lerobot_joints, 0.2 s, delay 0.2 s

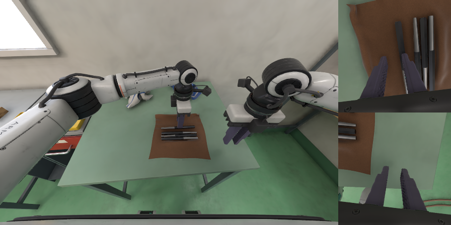R joints 81 60 -76 128 -89 98 69, 352 -231 935, 0 0 -100, -2 -100 0, 25. L joints 83 0 -87 70 82 -90 -18, 479 -52 875, 0 0 -100, -100 -5 0, 30. Torso joints 348. Base. Head 0 48. Camera 148 0 1316, 67 0 -74, 0 -100 0
{"right_j1.pos": 81.1, "right_j2.pos": 59.5, "right_j3.pos": -75.6, "right_j4.pos": 128.2, "right_j5.pos": -89.5, "right_j6.pos": 98.1, "right_j7.pos": 69.4, "right_grip.pos": 19, "left_j1.pos": 82.8, "left_j2.pos": 0.3, "left_j3.pos": -87.0, "left_j4.pos": 70.2, "left_j5.pos": 82.5, "left_j6.pos": -90.4, "left_j7.pos": -17.6, "left_grip.pos": 23, "t1.pos": 348.5, "forward.pos": 0.0, "left.pos": 0.0, "turn_left.pos": 0.0, "pan.pos": 0.0, "tilt.pos": 48.1}

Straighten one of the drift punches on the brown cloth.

{"right_j1.pos": 81.1, "right_j2.pos": 59.5, "right_j3.pos": -75.6, "right_j4.pos": 128.1, "right_j5.pos": -89.5, "right_j6.pos": 98.1, "right_j7.pos": 69.4, "right_grip.pos": 19, "left_j1.pos": 83.1, "left_j2.pos": 0.6, "left_j3.pos": -86.8, "left_j4.pos": 71.1, "left_j5.pos": 82.4, "left_j6.pos": -90.8, "left_j7.pos": -17.1, "left_grip.pos": 23, "t1.pos": 348.4, "forward.pos": 0.0, "left.pos": 0.0, "turn_left.pos": 0.0, "pan.pos": 0.0, "tilt.pos": 48.1}
